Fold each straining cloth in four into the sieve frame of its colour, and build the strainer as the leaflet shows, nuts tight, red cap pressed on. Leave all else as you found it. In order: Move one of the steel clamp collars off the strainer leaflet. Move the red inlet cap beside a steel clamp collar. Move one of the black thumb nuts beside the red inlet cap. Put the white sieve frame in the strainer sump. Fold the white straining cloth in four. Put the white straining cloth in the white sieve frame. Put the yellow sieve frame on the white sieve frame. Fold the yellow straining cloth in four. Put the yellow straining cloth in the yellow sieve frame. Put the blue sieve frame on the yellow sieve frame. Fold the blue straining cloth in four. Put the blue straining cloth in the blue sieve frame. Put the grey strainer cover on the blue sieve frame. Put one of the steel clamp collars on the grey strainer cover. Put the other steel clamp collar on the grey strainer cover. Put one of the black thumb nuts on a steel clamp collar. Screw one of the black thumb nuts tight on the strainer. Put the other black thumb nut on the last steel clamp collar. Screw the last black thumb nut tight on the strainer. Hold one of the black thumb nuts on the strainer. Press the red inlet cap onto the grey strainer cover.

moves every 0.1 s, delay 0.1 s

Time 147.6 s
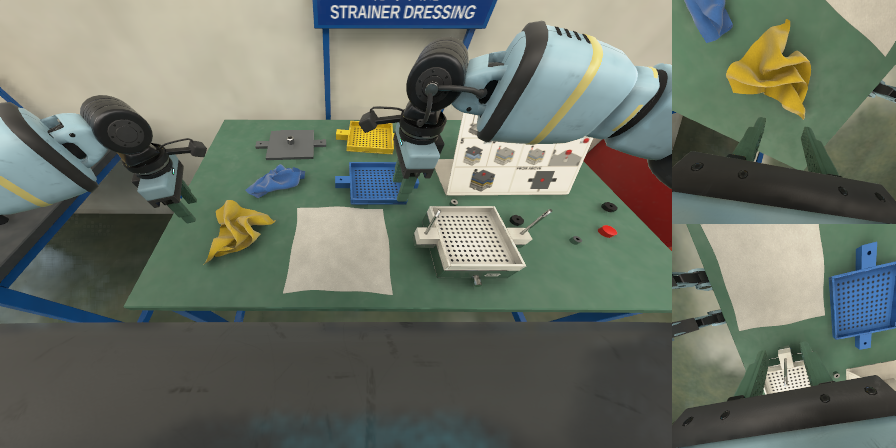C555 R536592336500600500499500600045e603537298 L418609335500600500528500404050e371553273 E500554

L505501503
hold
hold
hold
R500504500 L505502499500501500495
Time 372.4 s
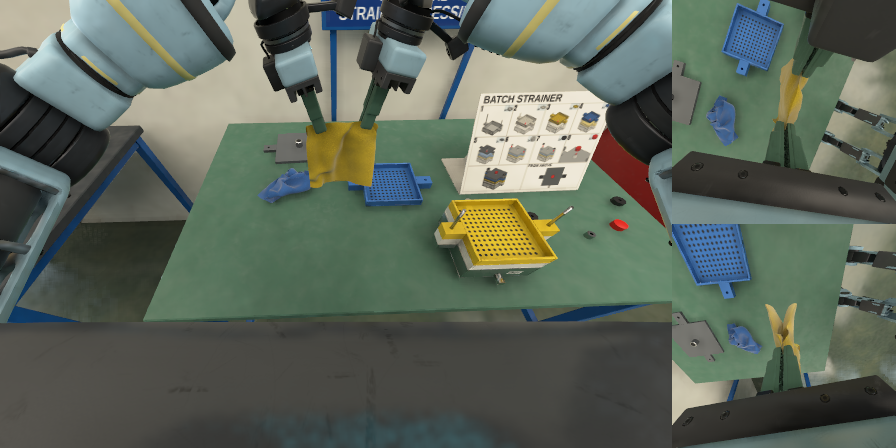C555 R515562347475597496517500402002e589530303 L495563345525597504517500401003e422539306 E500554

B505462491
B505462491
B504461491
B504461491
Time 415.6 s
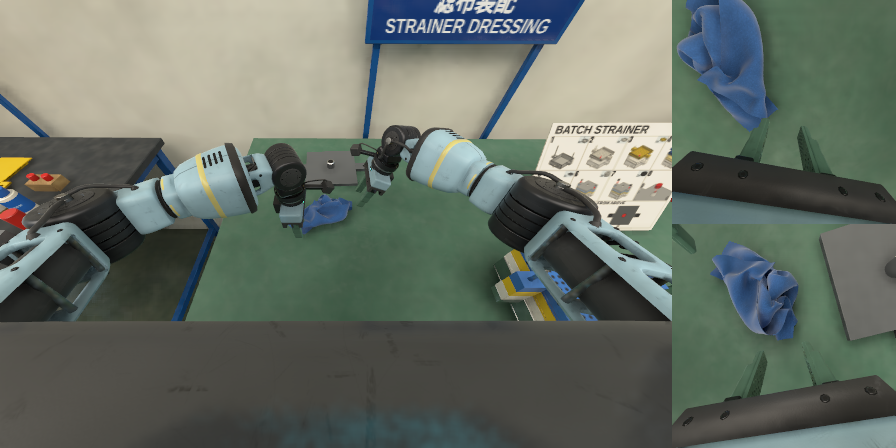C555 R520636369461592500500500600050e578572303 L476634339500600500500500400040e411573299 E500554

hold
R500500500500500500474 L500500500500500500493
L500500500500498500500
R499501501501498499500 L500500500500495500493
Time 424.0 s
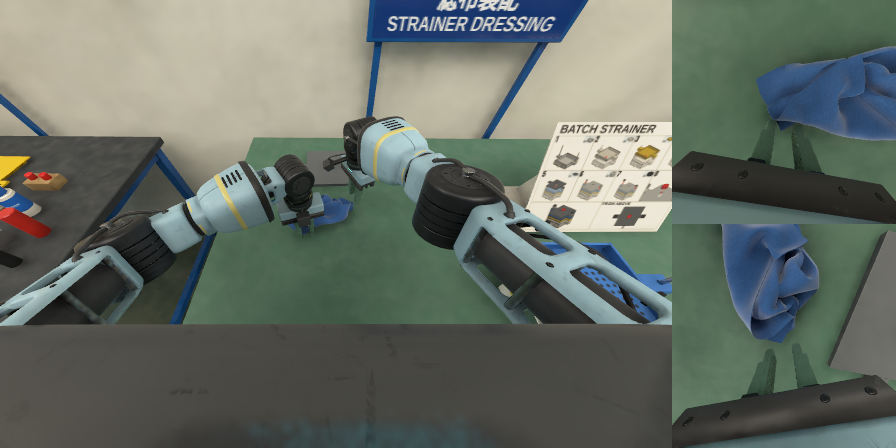C555 R518637373499600499453500589024e546565304 L479643342500600500596500528024e418586295 E500554

R507487499
R508489496
R508490494
R508490493500500500500
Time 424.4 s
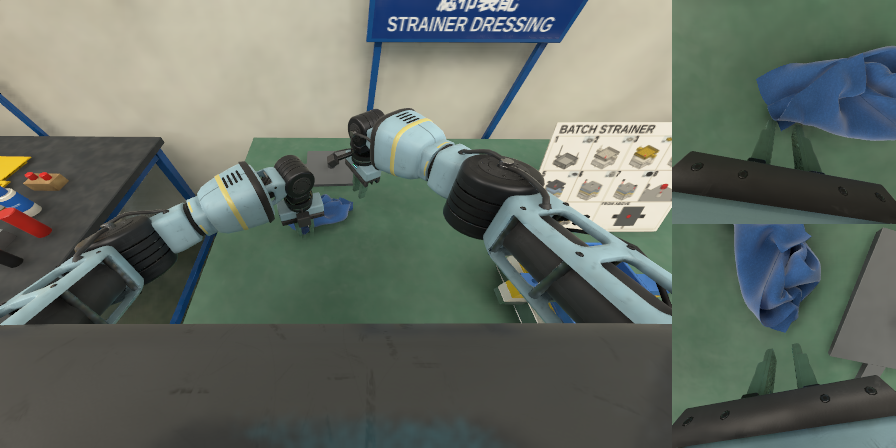C555 R521633372499600500454500589024e559563306 L479644342500600500596500528024e418586295 E500554

R508491492
R507493493
R505495494500500499500
R503496496
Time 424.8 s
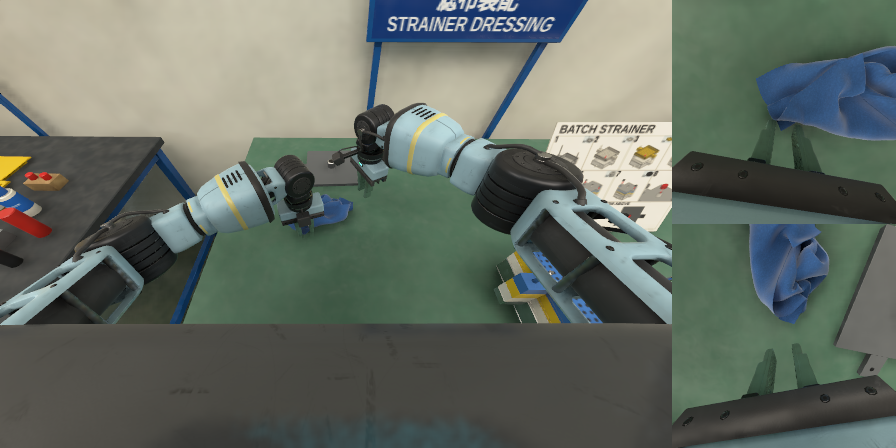C555 R524629369500600500454500589024e568562306 L479644342500600500596500528024e418586295 E500554

R502498498
hold
hold
hold
R501500499 L501500500 B500500501
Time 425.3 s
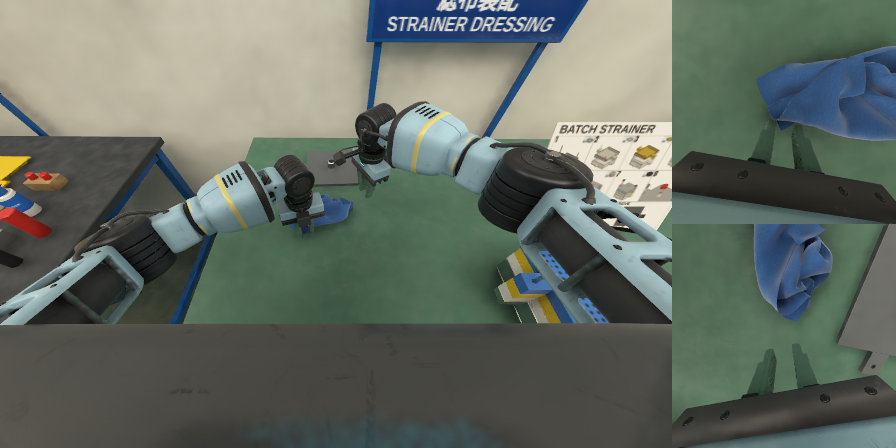C555 R524629368500600500454500589024e569562306 L479644342500600500596500528024e418586295 E500554

R505500497500501500500 L505500499500501500500 B502500504
R511500494500502500500 L509500498500502500500 B504500509
R515501493500503500500 L513500497500503500500 B505500513
R518501491499503500500 L515500496500504500500 B507500517
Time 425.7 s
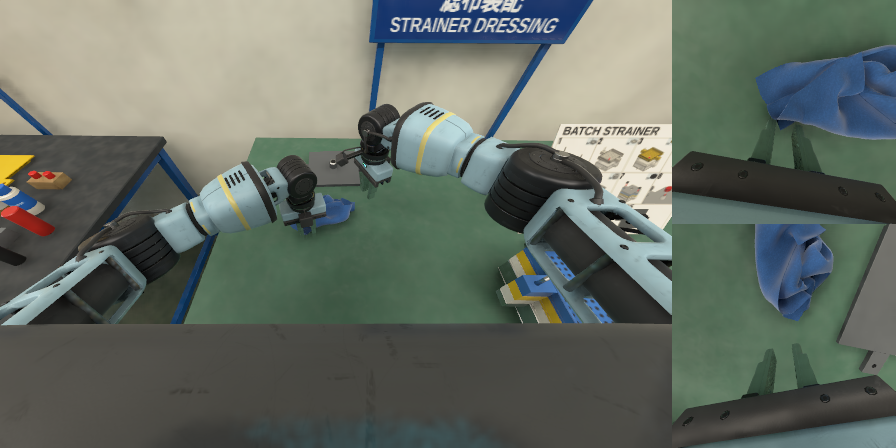C555 R527629367500600500455500589024e573562306 L481644342500600500596500527024e420586296 E500554

R519500489499503500500 L516500495500504500500 B508500518
R518500490500504500500 L516500495500503500500 B507500518
R516501491500503500500 L514501495500503500500 B506500515
R512499492500502500500 L510500496 B505500512
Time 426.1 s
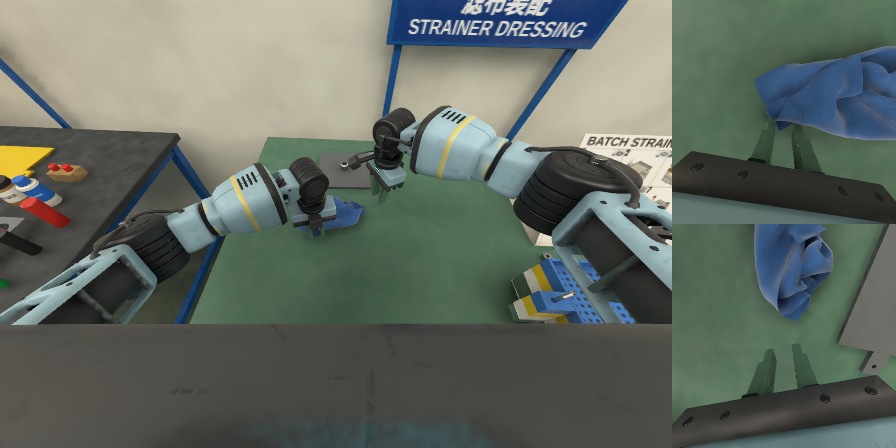C555 R535629362500600500460500591024e584562304 L488644340500600500598500522024e424586296 E500554

R507499496 L505500497500501500500 B503500507
L501500499
hold
R500500499
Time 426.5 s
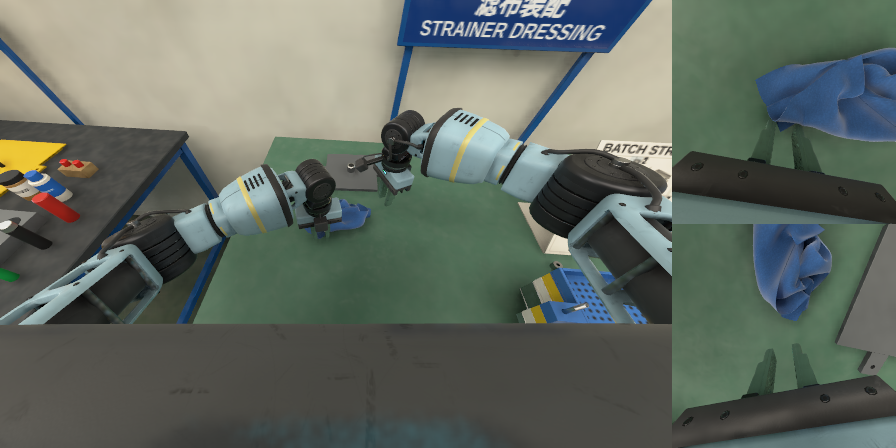C555 R538629361500600500461500592024e588562303 L491644339500600500598500520024e426587296 E500554

hold
hold
hold
hold
R498502501
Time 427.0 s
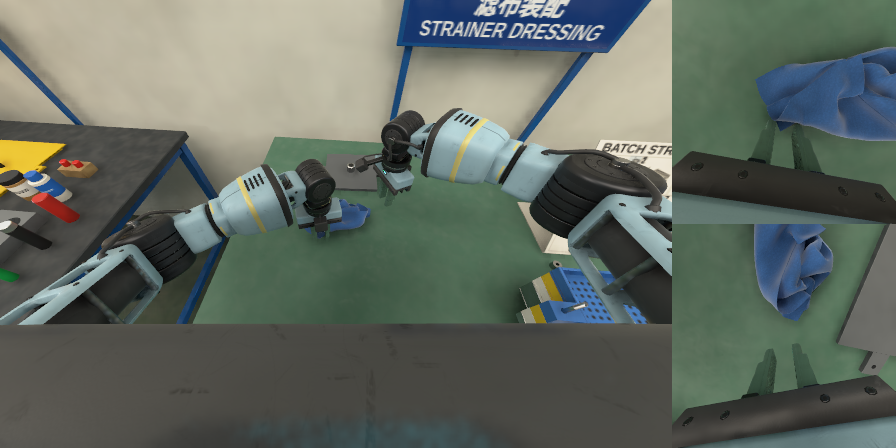C555 R538629360500600500461500592024e588562303 L491644339500600500598500520024e426587296 E500554

R496506502
R494510503 L500501500
R492512505 L500502500
R489514505 L499502500
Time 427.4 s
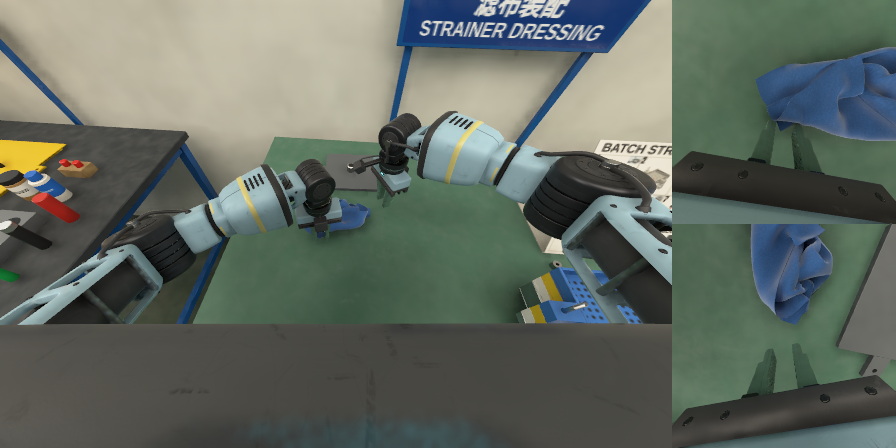C555 R536632362500600500461500592024e584564304 L491644339500600500598500520024e426587296 E500554

R488516505 L499502500
R489518504 L499502500
R490518502
R492517500 L500501500
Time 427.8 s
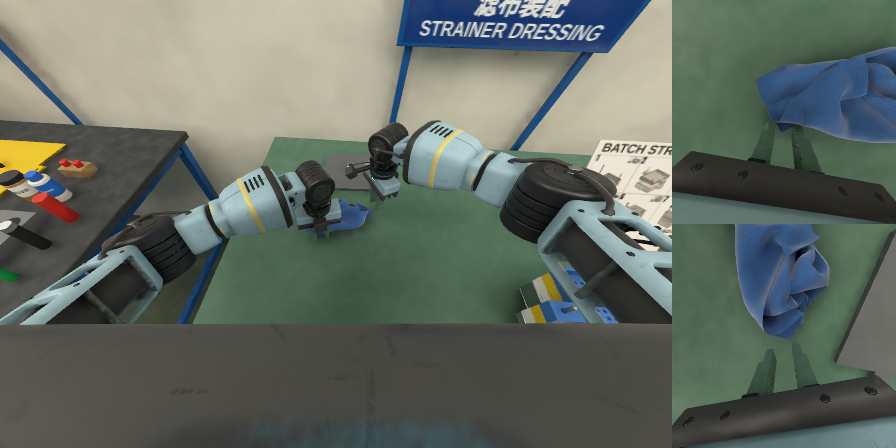C555 R531639364500600500461500592024e577568304 L491645339500600500598500520024e426587296 E500554

R494514500 L500501500
R497509500 L500501500
R498506500
R500504500
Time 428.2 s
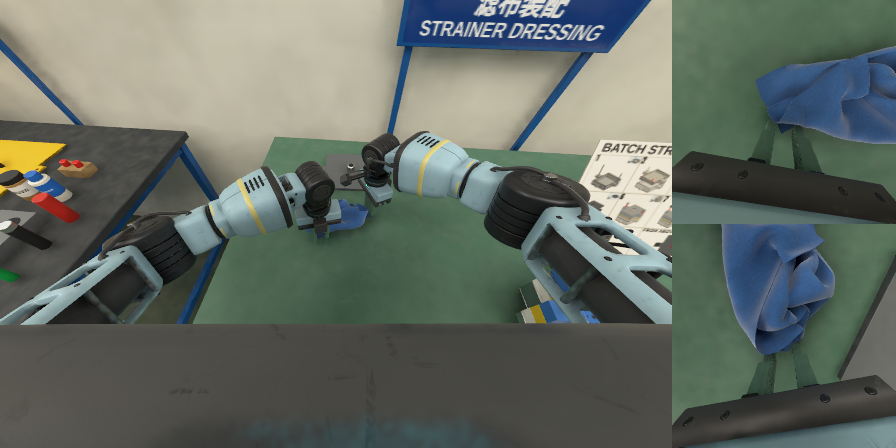C555 R529644364500600500461500592023e574570304 L491645339500600500598500520024e426587296 E500554

L500501500
hold
hold
hold
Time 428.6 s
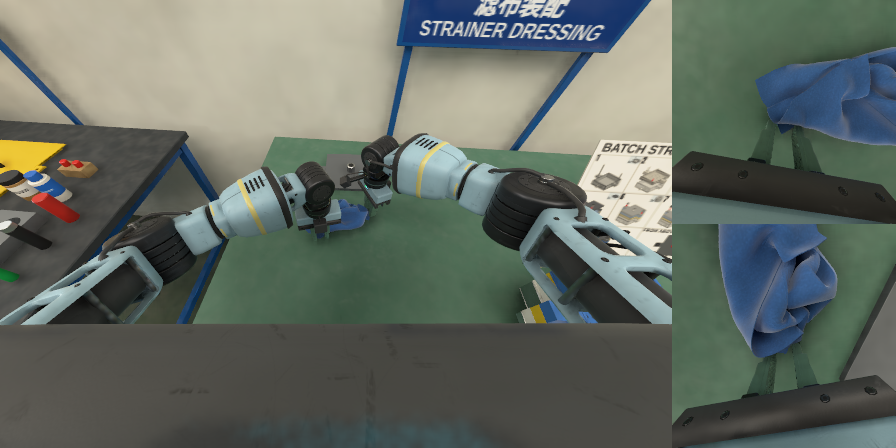C555 R529645363500600500461500592024e574570304 L491645339500600500598500520024e426587296 E500554

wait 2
R500501500 L500502500
R500503500 L500503500
R500504500 L500503500
R500503500 L500503500
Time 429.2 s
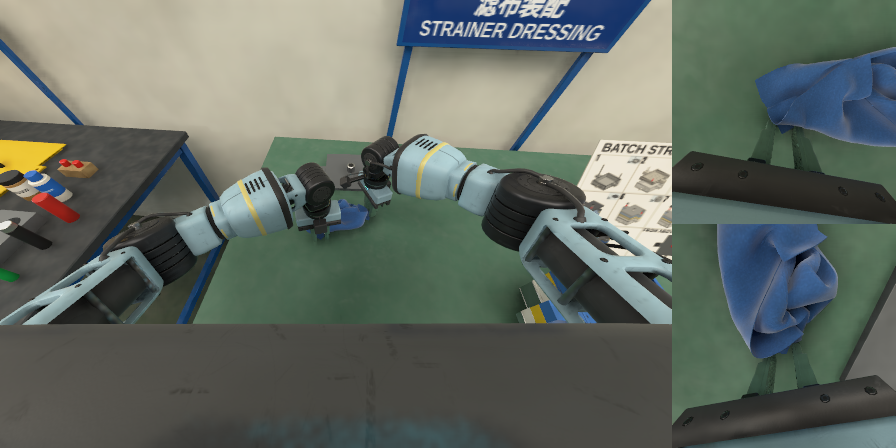C555 R529646363500600500461500592024e573571304 L490646339500600500598500520024e426588296 E500554

R500502500 L500503500
R500502500 L500503500
R500503500 L500504500
R500504500
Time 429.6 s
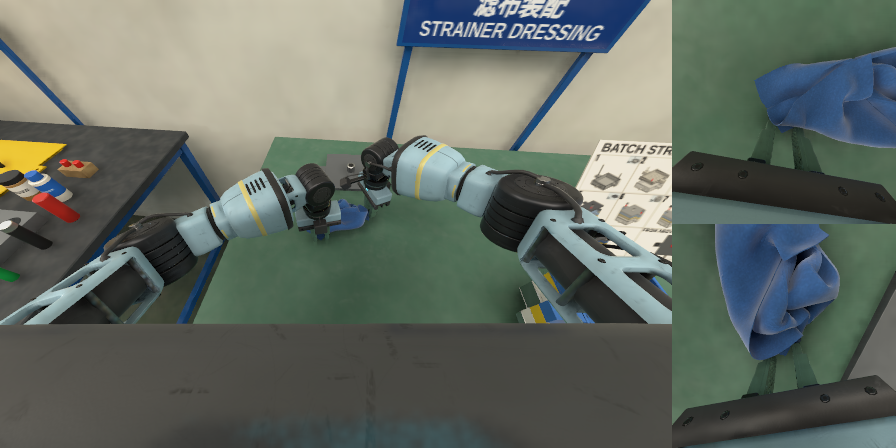C555 R529647364500600500461500592024e573571304 L491646339500600500598500520024e427588296 E500554

hold
R500503500 L500503500
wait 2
R500503500500500500493 L500503500499500500493
hold
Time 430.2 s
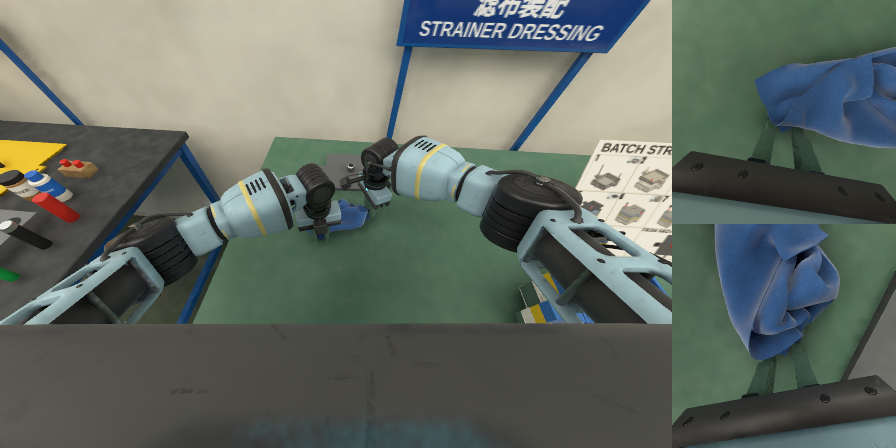C555 R529647364500600500461500592023e573571304 L490646339500600500598500520022e427588296 E500554

R500503500500500500493 L500503500500500500493
hold
R500502500499500500497 L500502500500500500497
hold
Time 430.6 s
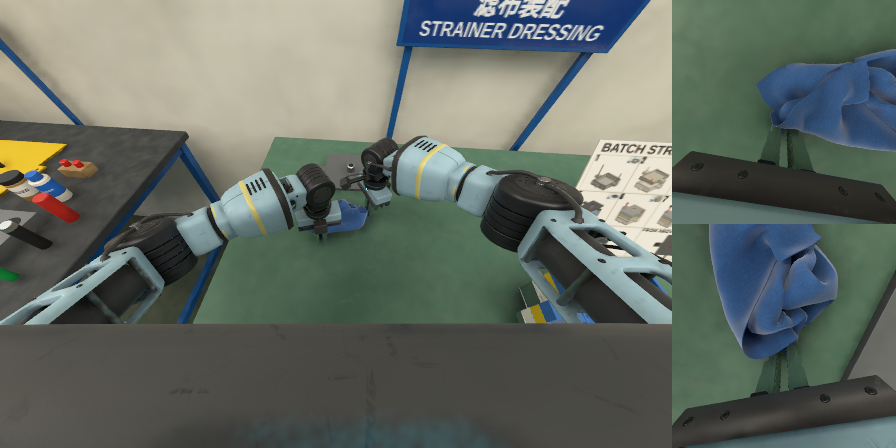C555 R529647364500600500461500592005e573571304 L490646339500600501598500520006e427588296 E500554

R500503500500501500497 L500503500499500500497
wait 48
L500504500
hold
L500503500500500500500
hold
R501504500
hold
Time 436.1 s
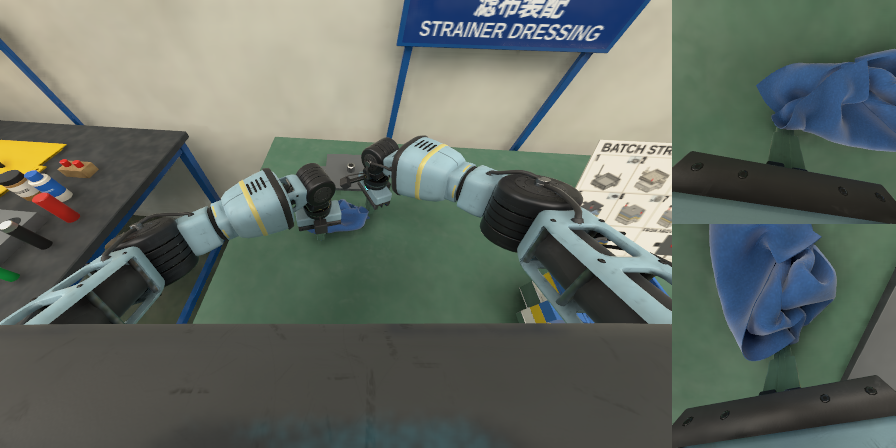C555 R529647364499600500462500592000e573571304 L491646339500600500598500520000e427588296 E500554

R501503499
hold
hold
R501501500 L499501499
R502499500 L499499499
